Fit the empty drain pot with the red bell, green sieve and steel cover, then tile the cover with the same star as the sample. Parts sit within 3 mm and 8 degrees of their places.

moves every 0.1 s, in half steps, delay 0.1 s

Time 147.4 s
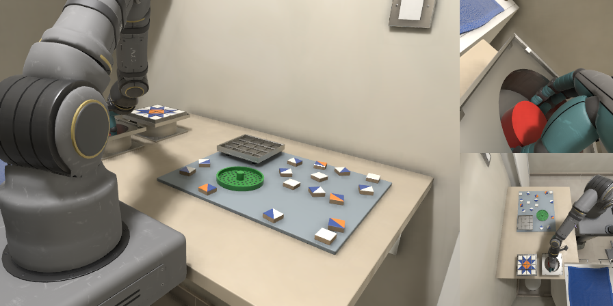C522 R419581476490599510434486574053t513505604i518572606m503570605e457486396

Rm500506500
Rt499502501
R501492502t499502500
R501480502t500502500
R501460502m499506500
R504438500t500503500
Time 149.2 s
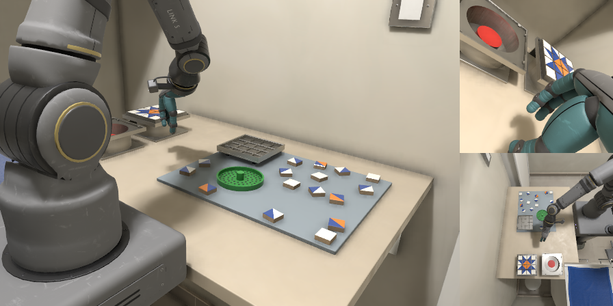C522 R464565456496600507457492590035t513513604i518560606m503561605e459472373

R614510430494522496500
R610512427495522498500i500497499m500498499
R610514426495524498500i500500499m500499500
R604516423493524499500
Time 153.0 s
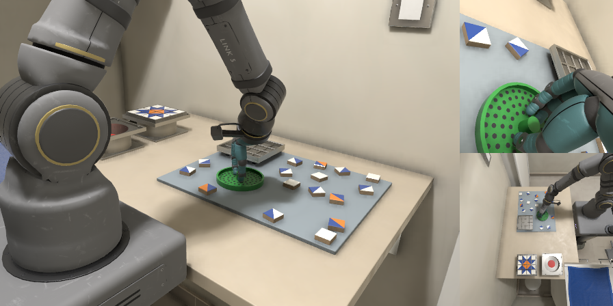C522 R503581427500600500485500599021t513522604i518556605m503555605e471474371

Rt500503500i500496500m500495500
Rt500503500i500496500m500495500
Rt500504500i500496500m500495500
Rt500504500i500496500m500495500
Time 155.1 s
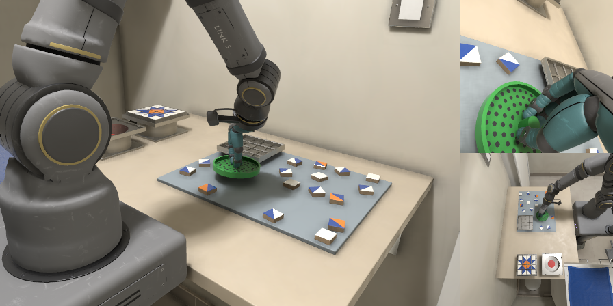C522 R500574431500600500484500599008t513527604i518549605m503548606e467472369

R408462585500494500500
R398468587500494500500
R392476584500494500500
R388480580502494499500
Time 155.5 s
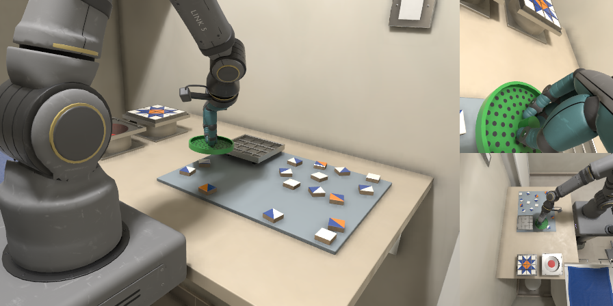C522 R485568445500600500481500598008t513527604i518549605m503548606e461471369

R384484575503492501500
R382486569
R379488564501494502500
R376490561500494500500
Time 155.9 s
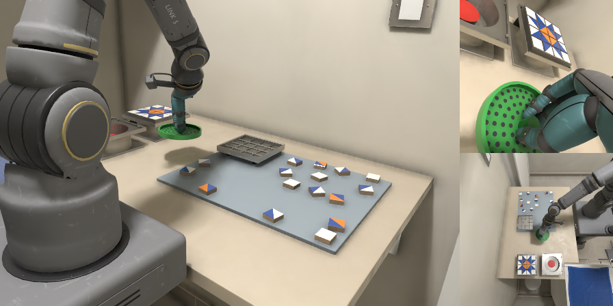C522 R466565458500600500477500597008t513527604i518549605m503548606e456471373

R374492555500494500500
R370494553500494500500
R370498546501494502500
R370502542503494501500
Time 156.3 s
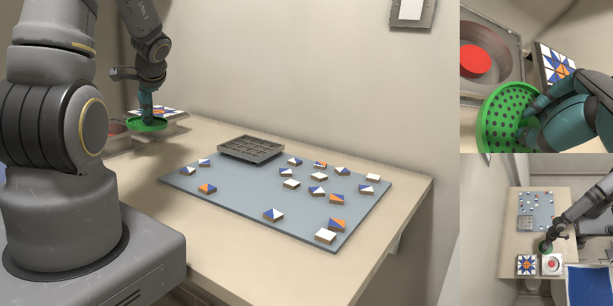C522 R444564468500600500474501596008t513527604i518549605m503548606e450473378

R381506533
R396510526500496500500
R422514520500496500500
R446516512
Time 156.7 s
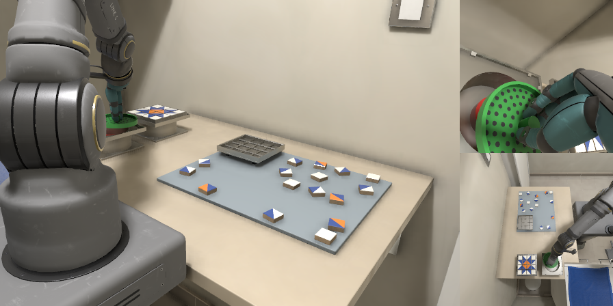C522 R424565474500600500471500596008t513527604i518549605m503548606e442476383

R472512505
hold
hold
hold
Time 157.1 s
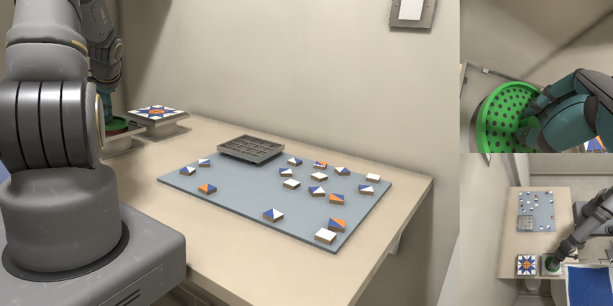C522 R419567475500600500470500595008t513527604i518549605m503548606e438478386

Rt500513496i499493498m501493497
hold
hold
hold
hold
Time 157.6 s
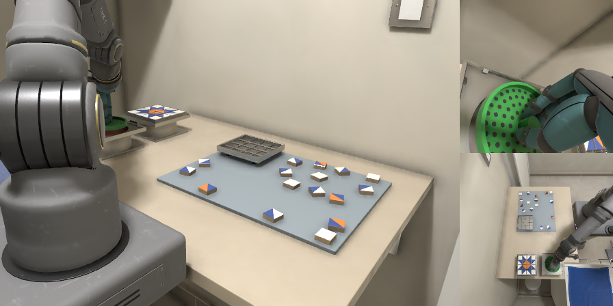C522 R419567475500600500470500595009t513527604i518549605m503548606e438478386

R504498498
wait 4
R502500499502500499500
R502504499
R502506499504500498500
R504508498504500498500
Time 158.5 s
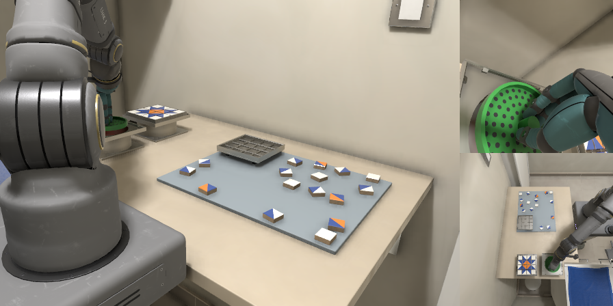C522 R419568475501600501470500595009t513527604i518549605m503548606e438477386

R504510498
R502512499
R502512499
R502512499
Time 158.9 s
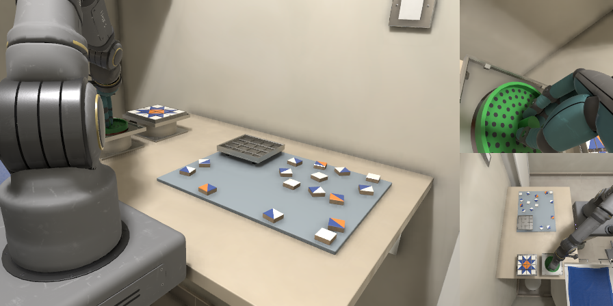C522 R419569475501600502470498595009t513527604i518549605m503548606e439478386

R502512499
R502514499
R502514499
R502512499
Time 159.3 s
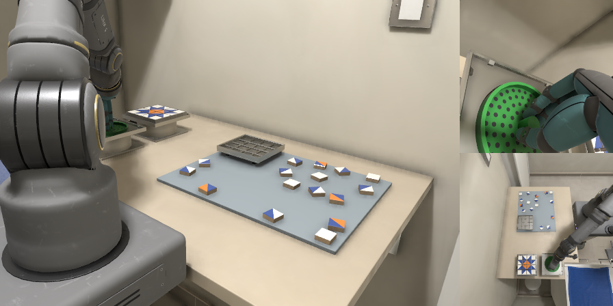C522 R419572475501600502470498595009t513527604i518549605m503548606e439479387

R502512499
R502512499
R502512499
R502510499
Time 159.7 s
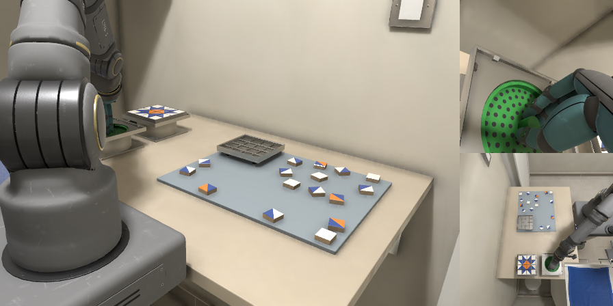C522 R419574475501600502470498595009t513527604i518549605m503548606e440479389

R502506499
Rt499513496
hold
hold
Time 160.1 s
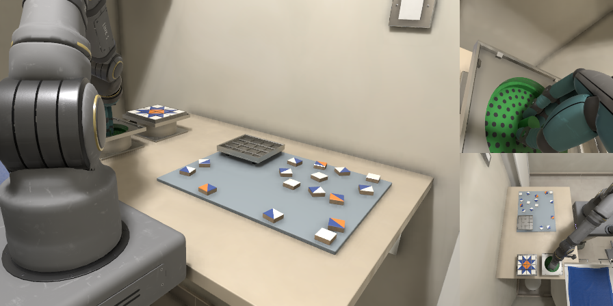C522 R419576475501600502470498595009t513527604i518549605m503547606e440480389

Rt500506498i500496498m500497498
R504500498t501500500i500501500m500499500
Rt500499500m500501500
Rt500499500i500502500m500502500
Rt500498500i500502500m500503500
Rt500497500i500503500m500503500
Rt500494500i500505500m500509500
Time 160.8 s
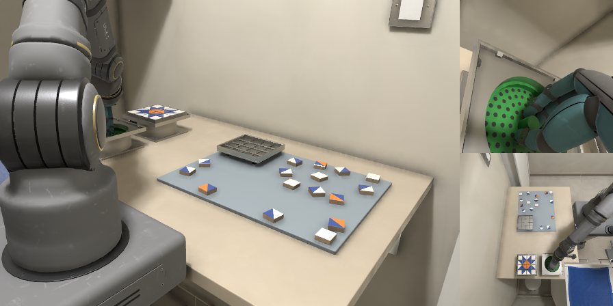C522 R419576475501600502470498595013t513525604i518552605m503550606e440480389

Rt499493500m500509499
Rm500506499
Rt499495500m500501500
R502494499
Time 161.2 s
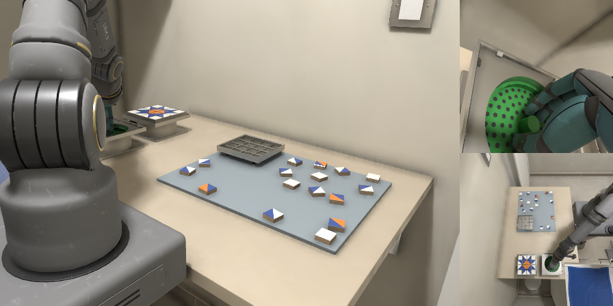C522 R419576475501600502470498595025t513520604i518556605m503558605e440480389

R502480499t500502500m501500500
R511464500t501510498i500496499m500499499
R524450496t502518496i500491497m500496498
R553450493500504500500t500501500i500501500m500499500e515476470
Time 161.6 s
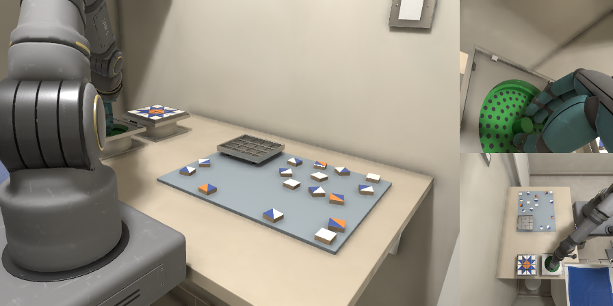C522 R420571475501600502470498595016t513526603i518553604m503556604e440478387

R588458487t500500501i500500501m500499500e532476469
R615470484500506500500t499492502i500506502m500502501
R629480482498506501500
R636486482498506501500
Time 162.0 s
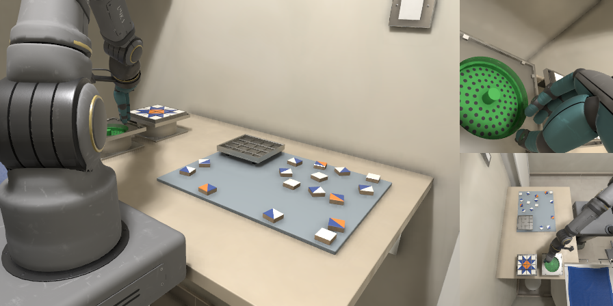C522 R434566473501600502473498596018t513525604i518555605m504556605e444475383

R637490481498506501500
R637492481500508500500
R637496481500508500500
R635498480498508501500
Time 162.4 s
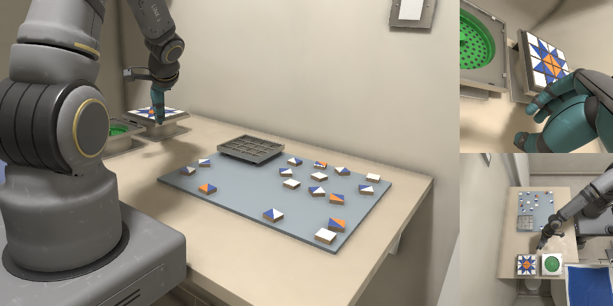C522 R457564469501600502476499597022t512522604i518556605m503557605e454474380

R635500480498506501500
R635502480498506501500
R636504482500506500500
R636508482500506500500
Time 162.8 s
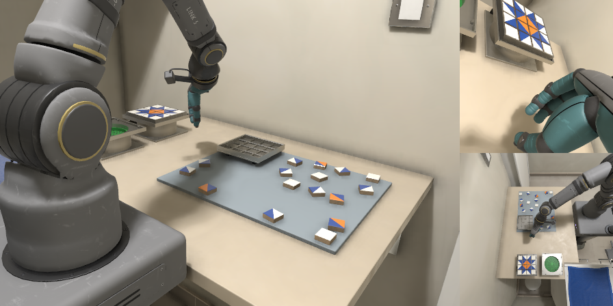C522 R479564466501600501480499598022t512522604i518557605m503557605e461475379

R636508482500508500500
R627512481e544528516
R614514482498506501500
R591516485
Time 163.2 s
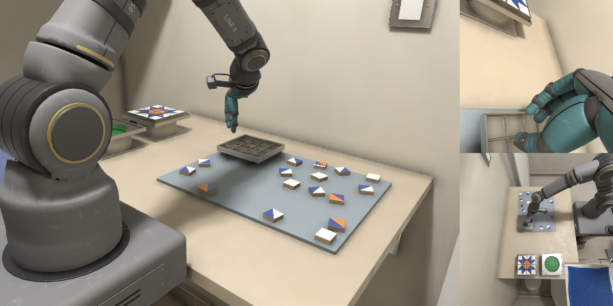C522 R501566463500600500484500599022t512522604i518557605m503557605e470479381

R567516489500504500500
R541516494
R521510498
hold
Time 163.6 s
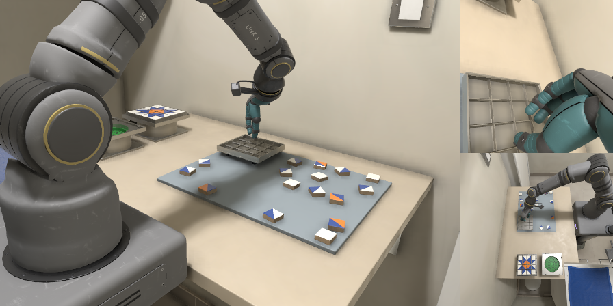C522 R512569461500600500486500599022t512522604i518557605m503557605e475483383

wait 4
R499500498
R497500499
hold
hold
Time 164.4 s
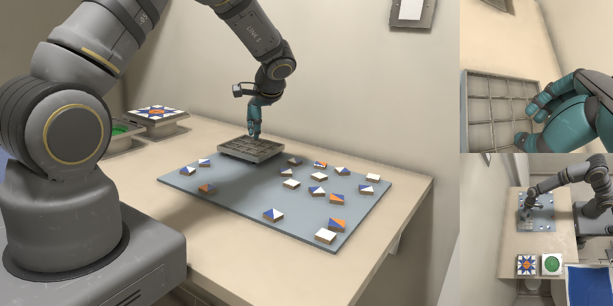C522 R513569461500600500486500599022t512522604i518557605m503557605e476483383

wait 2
Rt500499501i500502501m500499500
Rt500492502i499510502m500494497
Rt500481502i497521501m501482481
Rt500475500i496525499m501481467
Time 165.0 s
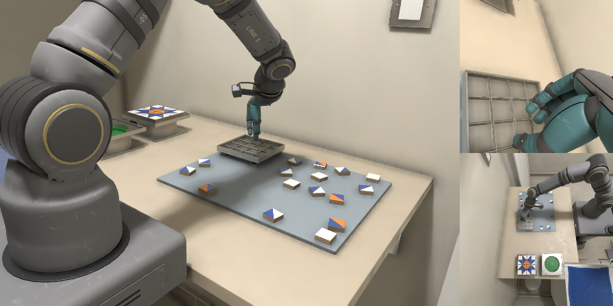C522 R512569461500600500486500599027t512519605i517562607m503553603e476483383

Rt501475498i496523497m502487464
Rt500482497m501496475
Rm500500489
Rt500496499m500500496
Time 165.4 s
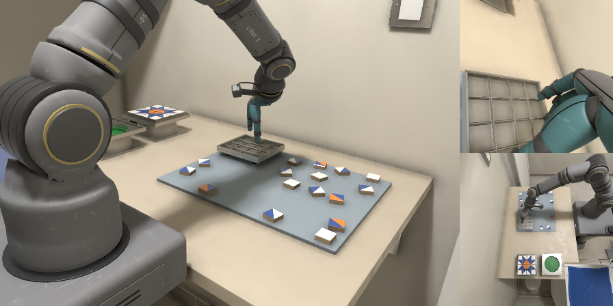C522 R512569461500600500486500599058t513492604i513588604m505537565e476483383

Rm500500498
hold
R502502499t500505501i500491499
R502508499t500509500i499485492
R502516499t500511496i500486491
R502522499t500512490i500496494
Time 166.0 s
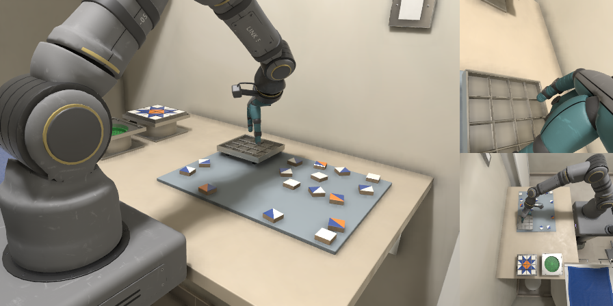C522 R513569461500600500486500599052t513494604i513579604m505537562e476483383

R501524497t500505494i500499496
R501524497t500504494
R499524498t500503500i500495498
R500526500t500501498i500500499
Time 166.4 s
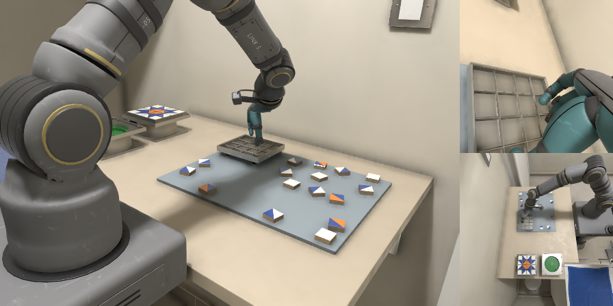C522 R513573461500600500486500599038t513504597i513573595m505537562e477485384

R500526500i500501500
R500524500t500500498
R502522499
R502520499
